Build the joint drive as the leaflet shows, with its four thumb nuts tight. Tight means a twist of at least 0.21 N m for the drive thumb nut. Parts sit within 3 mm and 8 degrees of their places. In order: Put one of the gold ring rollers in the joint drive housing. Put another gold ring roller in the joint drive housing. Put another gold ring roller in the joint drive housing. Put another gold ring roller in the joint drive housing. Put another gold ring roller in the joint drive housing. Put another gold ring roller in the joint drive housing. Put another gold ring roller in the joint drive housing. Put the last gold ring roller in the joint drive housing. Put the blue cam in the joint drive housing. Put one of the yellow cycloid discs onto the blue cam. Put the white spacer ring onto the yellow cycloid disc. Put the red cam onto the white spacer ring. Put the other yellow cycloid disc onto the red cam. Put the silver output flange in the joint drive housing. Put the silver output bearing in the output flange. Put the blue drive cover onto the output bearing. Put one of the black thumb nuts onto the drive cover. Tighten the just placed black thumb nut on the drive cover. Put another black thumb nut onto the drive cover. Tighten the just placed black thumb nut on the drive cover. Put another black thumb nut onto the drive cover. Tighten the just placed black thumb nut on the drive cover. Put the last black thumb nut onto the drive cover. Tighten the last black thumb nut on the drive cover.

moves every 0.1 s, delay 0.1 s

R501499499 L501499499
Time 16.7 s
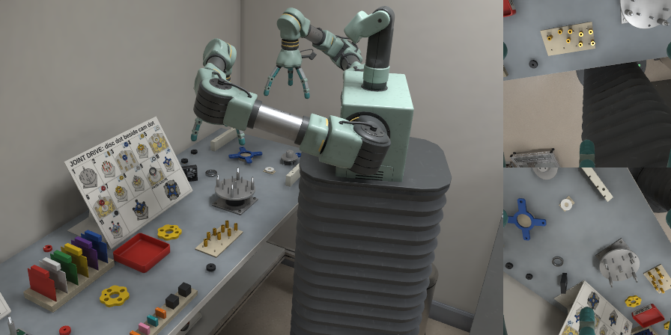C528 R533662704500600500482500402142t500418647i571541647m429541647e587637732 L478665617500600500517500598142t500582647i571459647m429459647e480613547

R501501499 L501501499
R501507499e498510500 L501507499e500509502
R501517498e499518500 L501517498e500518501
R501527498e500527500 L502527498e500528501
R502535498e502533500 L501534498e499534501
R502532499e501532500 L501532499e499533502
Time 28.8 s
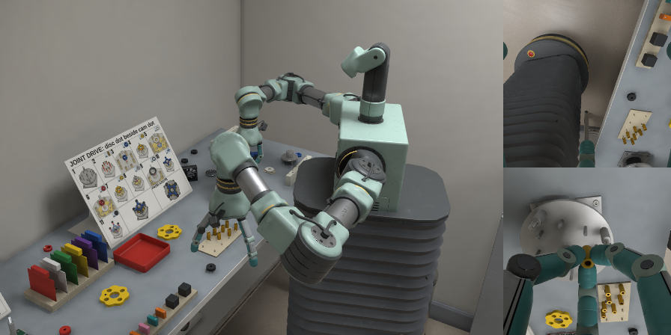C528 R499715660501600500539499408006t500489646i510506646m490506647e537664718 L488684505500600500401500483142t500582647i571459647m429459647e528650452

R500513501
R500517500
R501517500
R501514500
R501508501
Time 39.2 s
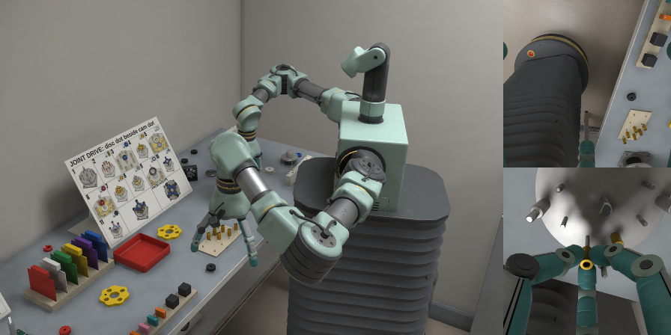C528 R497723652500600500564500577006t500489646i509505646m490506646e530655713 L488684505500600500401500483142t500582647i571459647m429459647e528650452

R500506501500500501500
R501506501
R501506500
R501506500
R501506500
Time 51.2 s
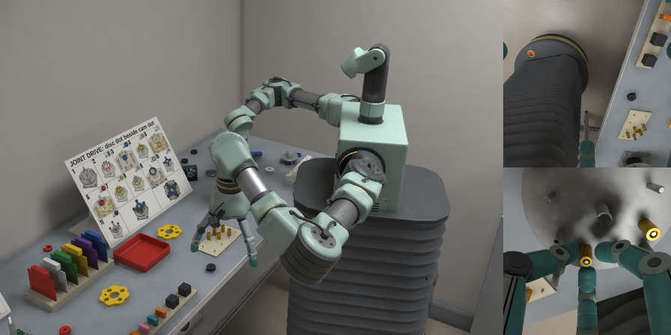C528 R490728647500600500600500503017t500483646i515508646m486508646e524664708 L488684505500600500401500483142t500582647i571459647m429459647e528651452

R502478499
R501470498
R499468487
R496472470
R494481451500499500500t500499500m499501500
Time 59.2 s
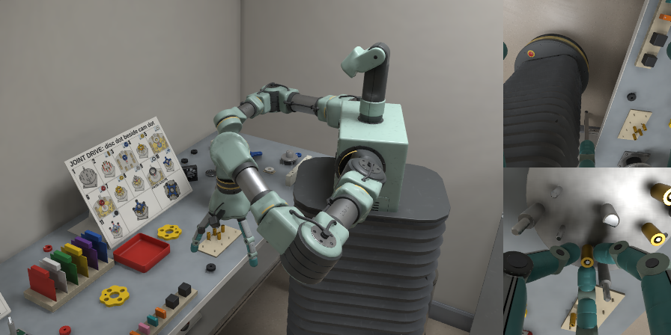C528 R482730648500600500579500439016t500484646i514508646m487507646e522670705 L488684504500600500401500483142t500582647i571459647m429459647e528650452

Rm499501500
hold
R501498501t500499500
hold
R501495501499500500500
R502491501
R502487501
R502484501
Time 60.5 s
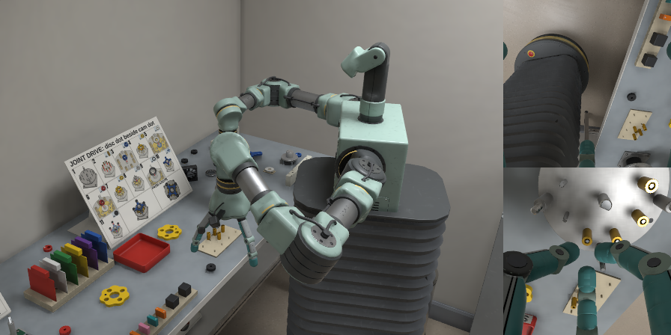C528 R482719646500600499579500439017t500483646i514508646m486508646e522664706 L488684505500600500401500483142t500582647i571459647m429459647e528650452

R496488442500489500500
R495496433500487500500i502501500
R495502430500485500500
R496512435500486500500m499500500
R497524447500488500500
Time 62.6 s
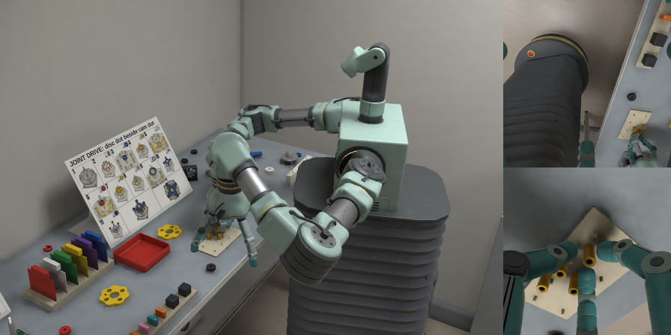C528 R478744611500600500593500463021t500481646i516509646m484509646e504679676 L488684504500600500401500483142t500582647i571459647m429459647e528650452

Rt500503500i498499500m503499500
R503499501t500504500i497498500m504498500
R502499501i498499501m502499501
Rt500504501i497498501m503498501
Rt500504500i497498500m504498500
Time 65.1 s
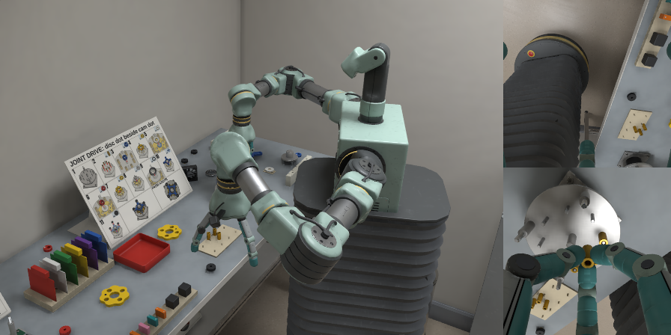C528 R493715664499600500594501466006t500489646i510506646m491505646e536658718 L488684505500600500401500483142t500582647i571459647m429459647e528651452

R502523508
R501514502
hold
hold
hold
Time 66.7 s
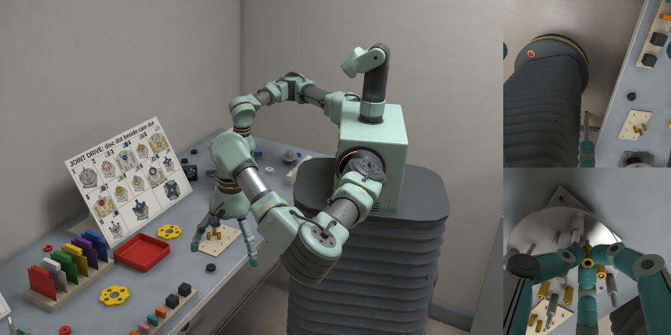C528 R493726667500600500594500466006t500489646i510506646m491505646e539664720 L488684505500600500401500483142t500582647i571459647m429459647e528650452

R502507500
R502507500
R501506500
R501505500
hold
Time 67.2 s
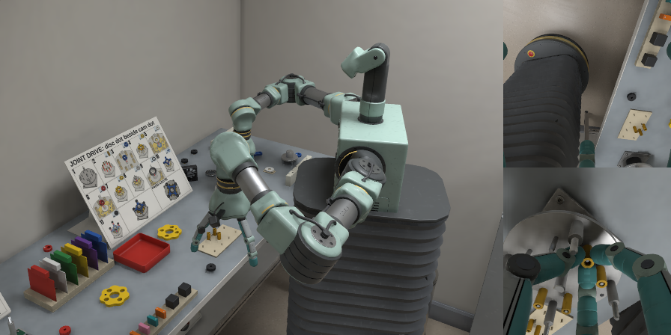C528 R493729667500600500594500466006t500489646i510506646m491505646e540666720 L488684505500600500401500483142t500582647i571459647m429459647e528650452

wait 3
Rt500505498i493496497m506496497
Rt500499500i499500500m501500500
Rt500498500i501501500m499501500
Rt500497500i502501500m498501500
Ri503502499m497502499
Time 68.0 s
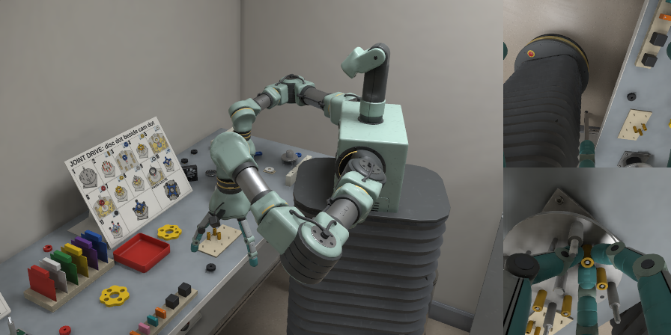C528 R493730666500600500594500466010t500487647i512507647m490506647e539666719 L488684505500600500401500483142t500582647i571459647m429459647e528650452

Rt500498500
Ri501501500m498501500
Rm498501501
Rt500499500i500500501
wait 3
R501496500
R502491500500500501500
R502486500
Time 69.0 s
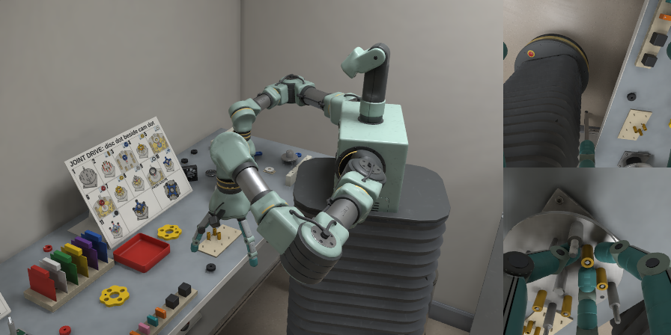C528 R493730666500600500594500466016t500484646i514508647m486508647e539666719 L488684505500600500401500483142t500582647i571459647m429459647e528650452

R502483500
R501478500
R500471498
R497468488500501500500
R491471472500502500500
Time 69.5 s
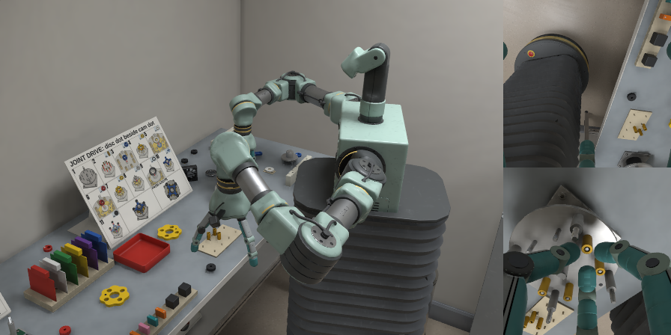C528 R493723666500600500594500466016t500484646i514508647m486508647e540663720 L488684505500600500401500483142t500582647i571459647m429459647e528650452

R486480455500504500500t500499500i501500500m499501500
R481489441500505500500
R479495434500506500500
R478498430500506500500
R478499430500506500500t500499500i501501500m499500500
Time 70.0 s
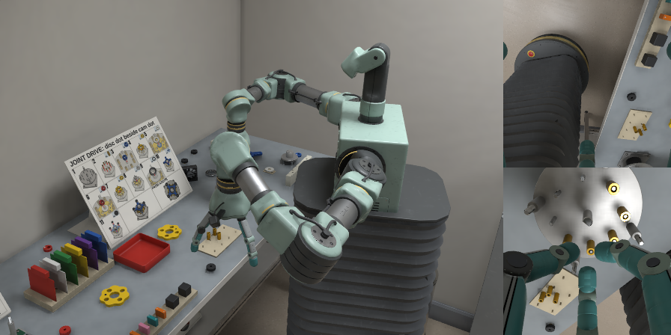C528 R486715647500600500592500460018t500483646i515508647m485509647e521660705 L488684505500600500401500483142t500582647i571459647m429459647e528650452

R478499430500506500500
R478500430500506500500
R478502430500506500500
R480510436499506501500
R483522445499506501500
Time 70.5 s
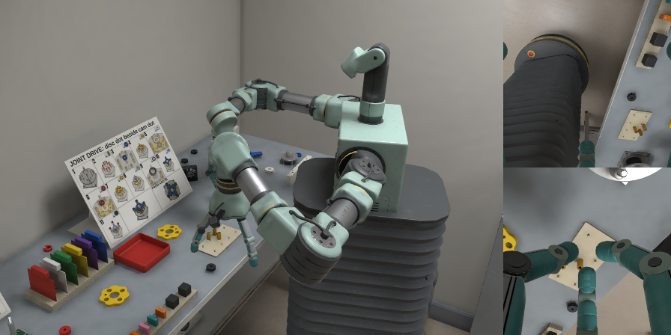C528 R477716619500600501588500453020t500482646i516509647m485509647e503661680 L488684504500600500401500483142t500582647i571459647m429459647e528650452

R488536461499505501500
R493546478
R497546492500502501500
R500537499
R501528501500501501500
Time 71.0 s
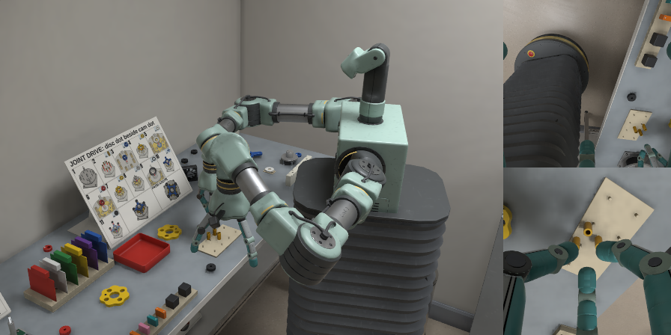C528 R472729606500600500585500448020t500482646i516509647m485509647e500670671 L488684504500600500401500483142t500582647i571459647m429459647e528650452

R502526500
R501525500
R501525500
R501519501
hold
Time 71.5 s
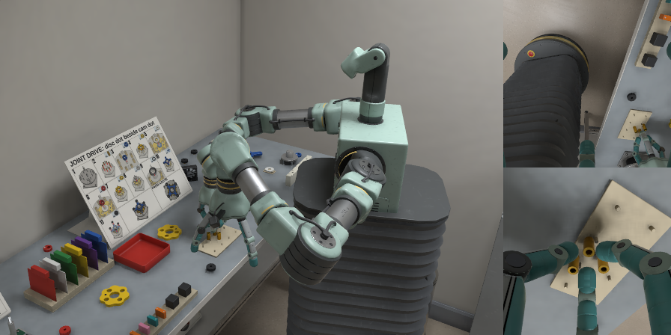C528 R472742606500600501585501447020t500482646i516509647m485509647e501679670 L488684504500600500401500483142t500582647i571459647m429459647e528650452

hold
hold
hold
R502499501i499499500m501500500
R503499501499501499500t500503499i495497498m505497498
Rt500503500i496498500m503498500
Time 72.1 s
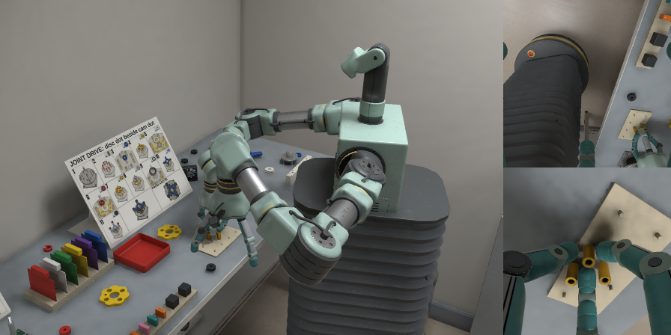C528 R472744606499600500585501447019t500482646i515509647m485509647e501680670 L488684504500600500401500483142t500582647i571459647m429459647e528650452

Rt500504500i495497500m504498500
Rt500504501m503498501
Rt500504500i495497500m504498500
Rt500501500i497498500m504497500
Rt500503498i495497497m504498497
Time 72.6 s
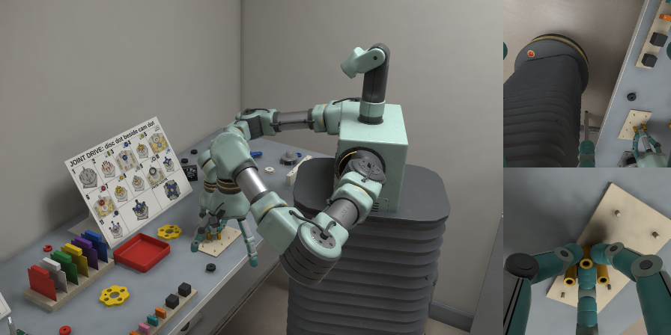C528 R472744606500600500585500447009t500487647i510506648m489506647e502680670 L488684504500600500401500483142t500582647i571459647m429459647e528650452

Rt500507496i490494493m509495494
Rt500512494i486492490m514493491
hold
R501497501i487493492m513493492
R502492501t500510495
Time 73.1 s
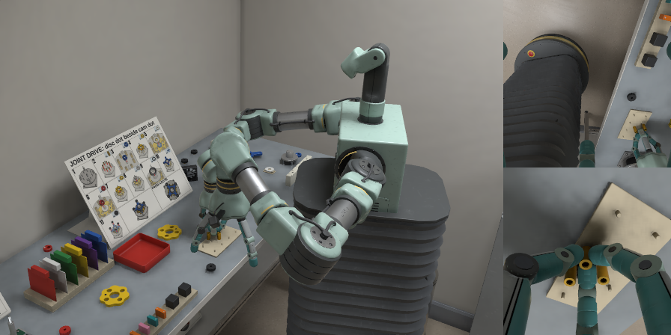C528 R472744606500600500585500447006t500488646i509505646m490506646e502680670 L488684504500600500401500483142t500582647i571459647m429459647e528650452

R502483501
R501467501
R501451503
R502437508
R504432516500498500500e501459515
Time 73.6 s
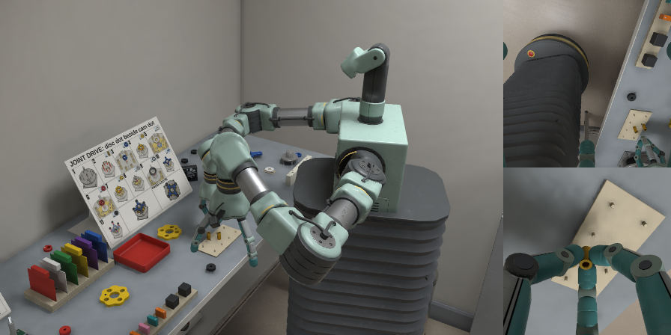C528 R472734606500600500585500447006t500488646i509505646m490506646e501675671 L488684504500600500401500483142t500582647i571459647m429459647e528650452

R508438530500489500500e507460526
R510450544500479500500
R512468558500471500500
R514483567500468500500
R515493572500467500500
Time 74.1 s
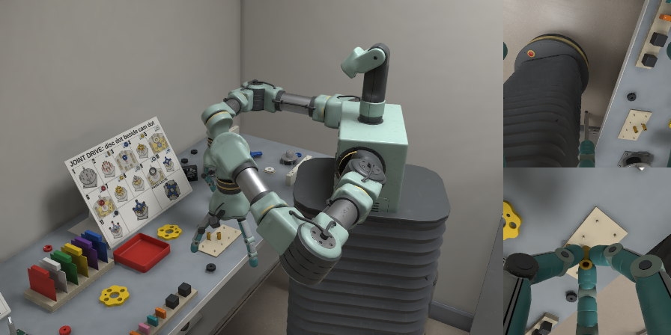C528 R475713621500600500594500466006t500488646i509505646m490506646e505659682 L488684504500600500401500483142t500582647i571459647m429459647e528650452

R516498574500467500500
R516499574501467500500
R515499573501467500500
R515500571501465500500i488493493m512492493
R514503568500465500500
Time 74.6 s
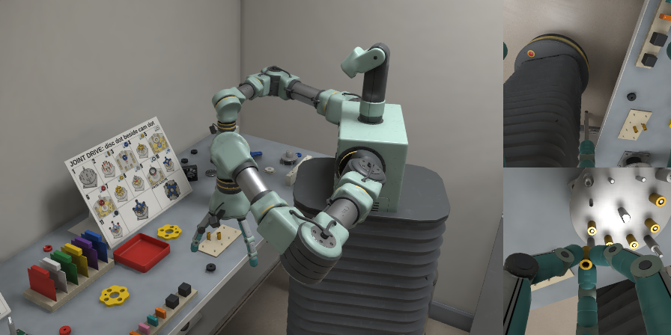C528 R482713652500600500599500516006t500488646i509505646m490506646e525653709 L488684505500600500401500483142t500582647i571459647m429459647e528650452

R512512555500473500500
R509521540
R505525522
R503524510
R501515503
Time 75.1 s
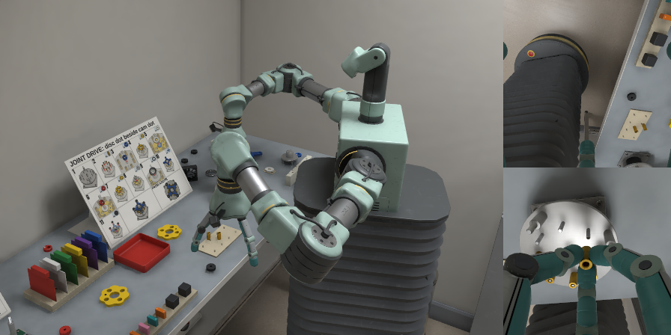C528 R485719668500600499592500538006t500488646i509505646m490505646e535655717 L488684505500600500401500483142t500582647i571459647m429459647e528650452

hold
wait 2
R502499500
hold
R501500500
R501502501
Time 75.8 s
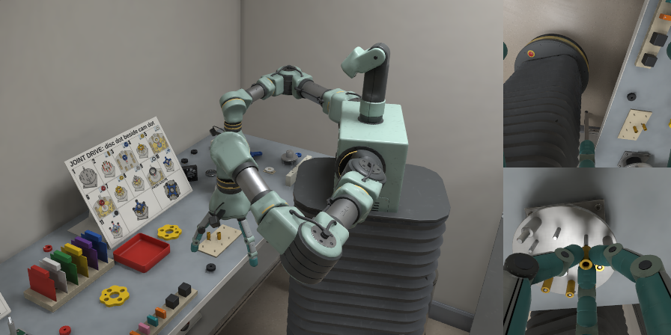C528 R485722668500600500592500538006t500488646i509505646m490505646e536657717 L488684505500600500401500483142t500582647i571459647m429459647e528650452

R501504501
R501505501
R501505500
R501506500
R501506500
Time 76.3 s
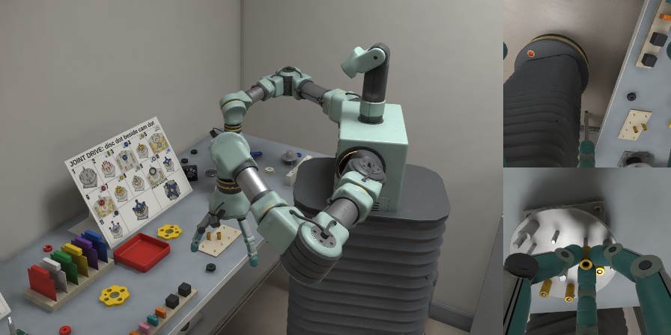C528 R485724668500600500592500538006t500488646i509505646m490505646e536658717 L488684505500600500401500483142t500582647i571459647m429459647e528650452

R501506500
R501506500
R501506500
R501506500
R501506500
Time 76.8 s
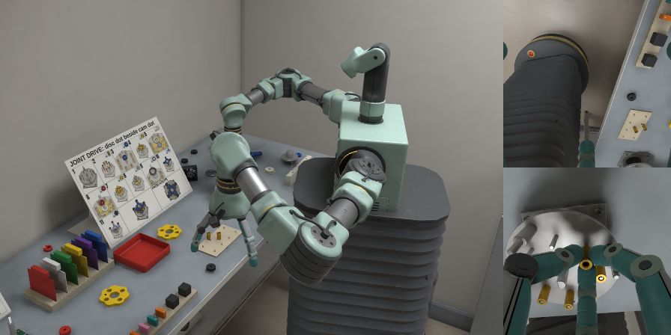C528 R485727668500600500592500538006t500488646i509505646m490505646e536660717 L488684505500600500401500483142t500582647i571459647m429459647e528650452

R501506500
R501505501
R501504501
hold
hold
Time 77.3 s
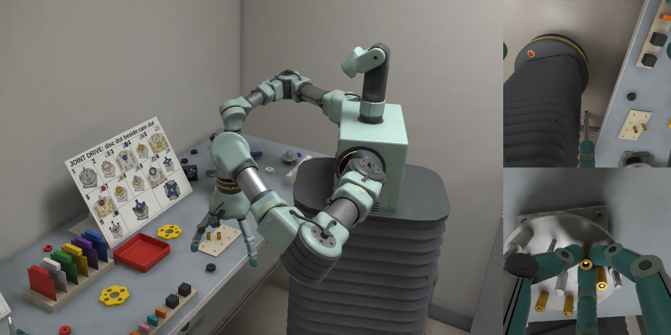C528 R485729668500600500592500538006t500488646i509505646m490505646e535661717 L488684505500600500401500483142t500582647i571459647m429459647e528650452

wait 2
Rt500505498i494496497m506496497
Rt500501500i499500500m501500500
Rt500498500i501501500m499501500
Rt500497500i502501500m498501500
Rt500497499i502501499m498501499
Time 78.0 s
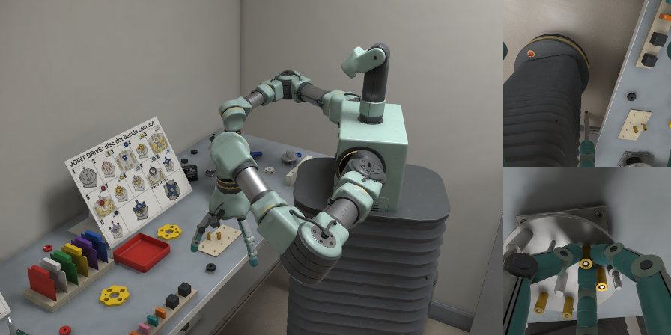C528 R485730668500600500592500538010t500486647i510506647m489506647e535661717 L488684505500600500401500483142t500582647i571459647m429459647e528650452

hold
Rt500499500i503501500m498501500
Ri503501500
hold
Ri501501500
Rm499501500
R501498500
R501496500
R501491500501499500500
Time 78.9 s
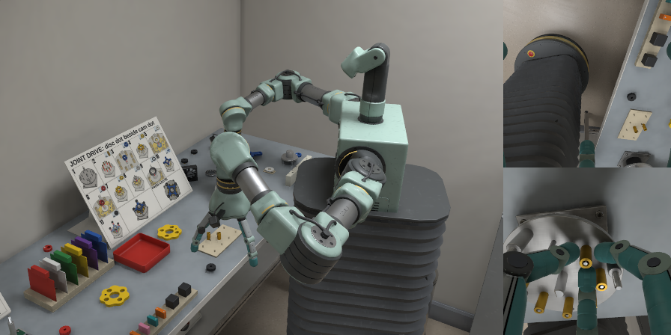C528 R485730668500600500592500538017t500484646i514508646m486508646e535661717 L488684505500600500401500483142t500582647i571459647m429459647e528650452

R501487500
R501484500
R501479499
R501472499
R499469490
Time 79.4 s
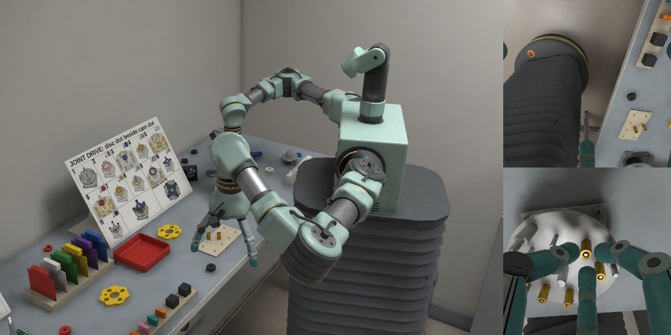C528 R485724668500600501592500539017t500484646i514508646m486508646e535657717 L488684505500600500401500483142t500582647i571459647m429459647e528650452

R496471477
R491479459t500499500i501500500
R488488445
R486494436
R485498432
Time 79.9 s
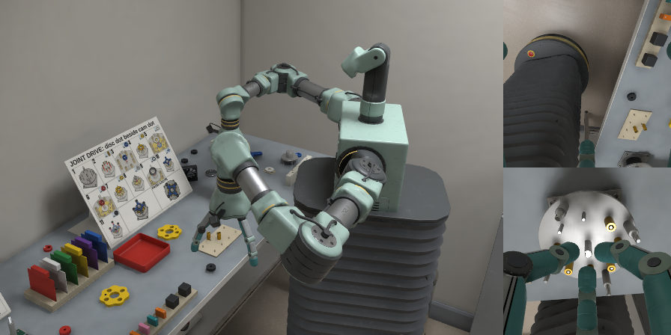C528 R482716656500600501592500539018t500483646i515508646m486508646e524653708 L488684505500600500401500483142t500582647i571459647m429459647e528650452

R485499430i501501500m499500500
R485500430
R485499430
R485499431
R485501431t500499500m499501500
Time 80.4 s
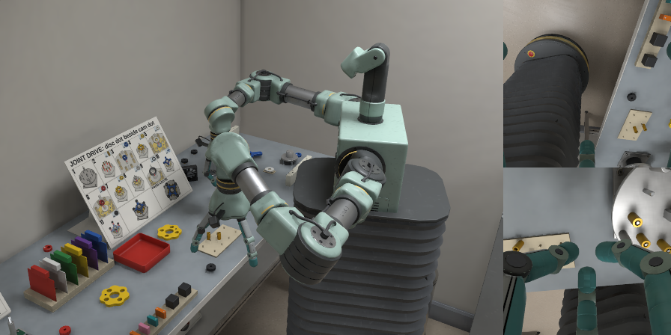C528 R476716631500600501592499539019t500483646i515509646m485508646e510654691 L488684504500600500401500483142t500582647i571459647m429459647e528650452

R485505432
R487514439
R489527451
R493538468
R497546483
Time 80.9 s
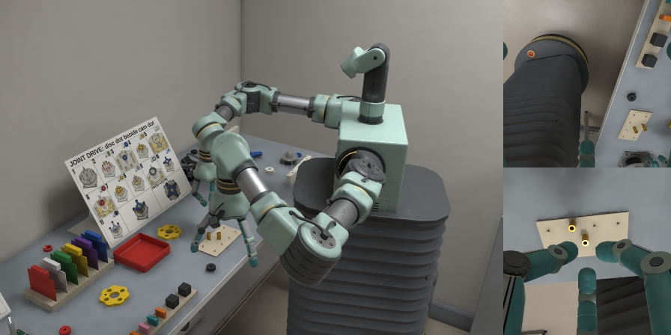C528 R469719605501600501592499539020t500482646i516509646m484509646e499657668 L488684504500600500401500483142t500582647i571459647m429459647e528650452

R500543494
R501533499
R501525501
R501524501
R502526501
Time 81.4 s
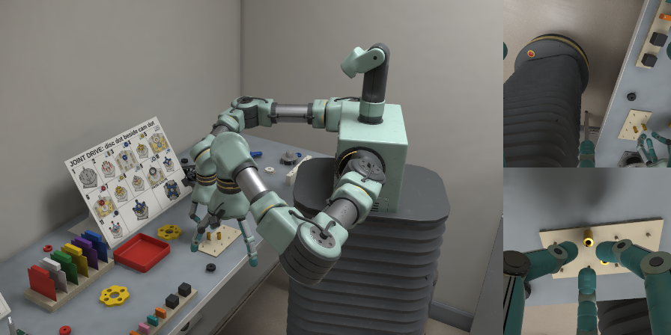C528 R468735600500600501592500539021t500482646i516509646m484509646e498667663 L488684505500600500401500483142t500582647i571459647m429459647e528650452

R502524501
R501518501
hold
hold
hold
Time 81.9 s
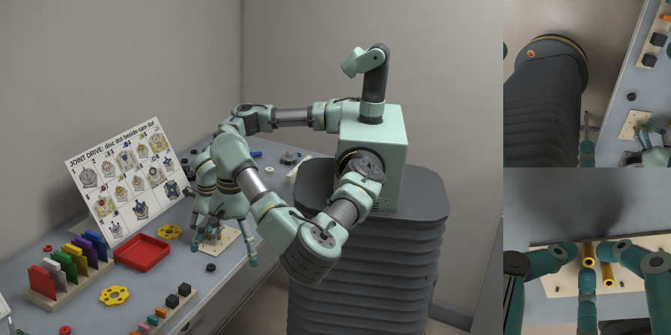C528 R468744600500600501592500539021t500482646i516509646m484509646e498673662 L488684504500600500401500483142t500582647i571459647m429459647e528650452

hold
R503499501499499500500t500502500i498499500m502499500
Rt500503499i497498499m504498499
R503499502t500503500i498499500m502499500
Rt500504500i497498500m503498500
Ri497498501m503498501
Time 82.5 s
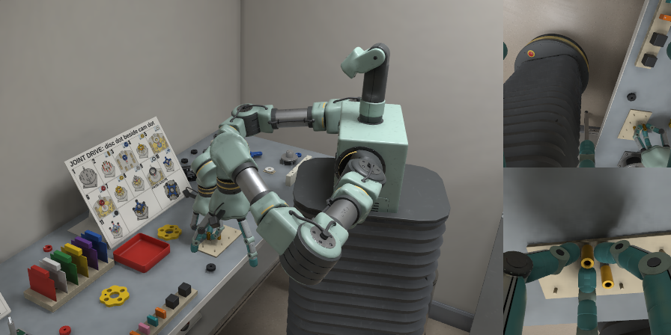C528 R468744600500600500592500540015t500485646i513508646m487508646e498673663 L488684504500600500401500483142t500582647i571459647m429459647e528650452

Rt500504500
Rt500504500i496498500m504498500
R501498500t500502500i497499500m505497500
R501493500t500502499i496498498m504498498e500501499
R501485501t500506497i491495495m509495495
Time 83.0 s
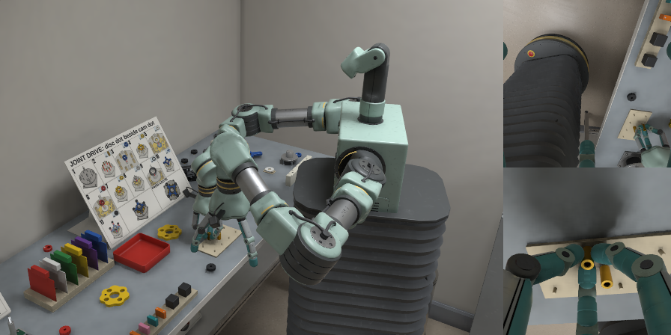C528 R468744600500600500592500540009t500488647i511507648m489506648e498673663 L488684504500600500401500483142t500582647i571459647m429459647e528650452

R501471501t500509495i487492492m512493492
R502457502t500507496i490494494m509494494
R502444505
R503437511
R504438522500499500500i491495495m509495495
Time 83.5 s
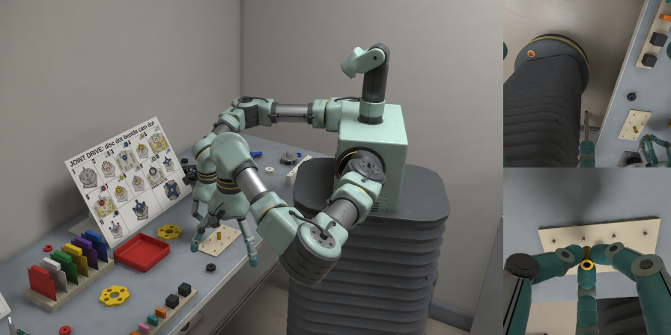C528 R468728601500600500592500540007t500488646i510505646m490505646e498663666 L488684504500600500401500483142t500582647i571459647m429459647e528650452

R506445534500498500500
R508460548500496500500
R510475559500495499500
R511489566500495499500
R511495569500495499500
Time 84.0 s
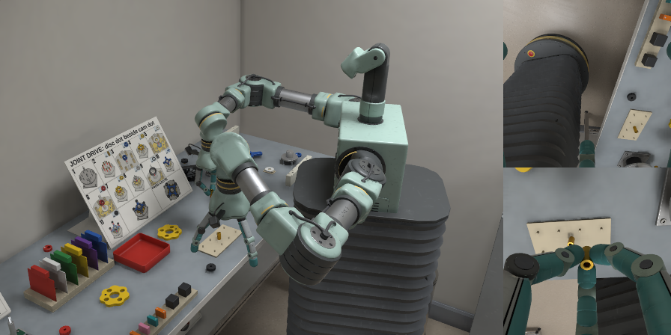C528 R471713617500600500590500544007t500488646i510505646m490505646e503653677 L488684504500600500401500483142t500582647i571459647m429459647e528650452

R511498570500495500500
R511499569500495500500t500508496i490494494m510495494
R511501567500495500500m510494494
R511505563501495500500
R509514549501496500500t500509496i489494494
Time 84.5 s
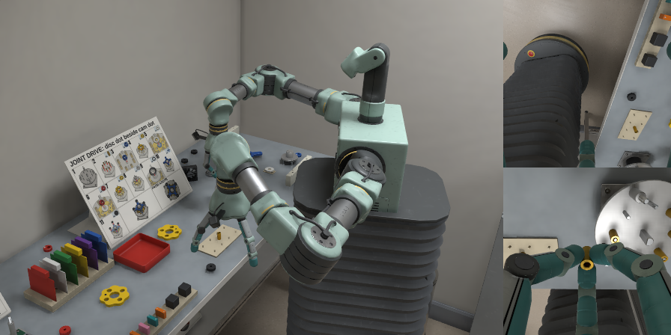C528 R475713644500600499587500550007t500488646i510505646m490505646e516651699 L488684505500600500401500483142t500582647i571459647m429459647e528650452

R506522533m511494494
R504525517i489493493
R502522507t500509495m511493493
R501513503500500500500i488493493
R502506501
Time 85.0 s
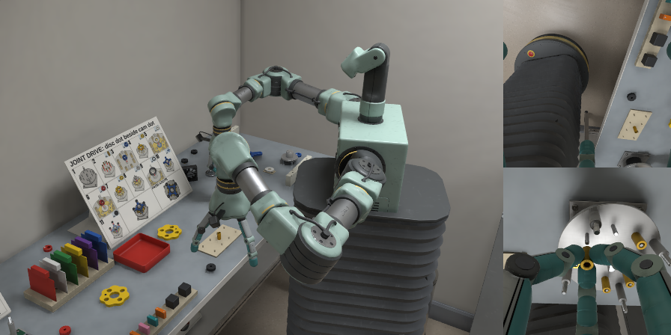C528 R477721655500600500585500552007t500489646i510505646m490505646e523654707 L488684505500600500401500483142t500582647i571459647m429459647e528650452

Rt500510495m512493493
Ri488492492
R501499500
hold
R500500500
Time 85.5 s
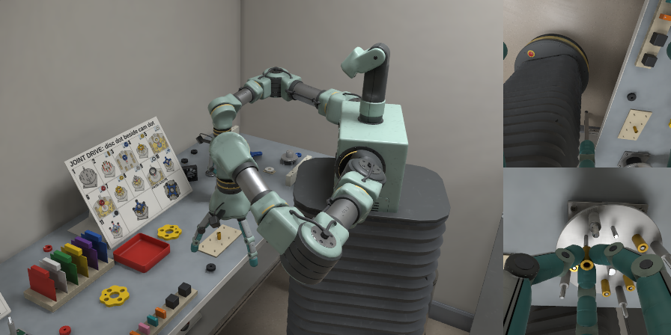C528 R477722655500600500585500552006t500489646i510505646m490505646e523656707 L488684505500600500401500483142t500582647i571459647m429459647e528650452

R500502500
R500503500
R501505500
R501506501
R501506501
